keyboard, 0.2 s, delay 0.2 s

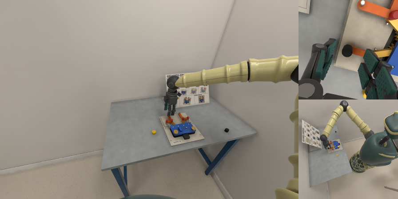R 150 493 567, -1 100 1, 21 1 -98, 54. Base. Camera 577, 0 57 82, 100 0 0

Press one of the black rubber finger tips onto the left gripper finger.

> a3 f5 s13 i3 j1
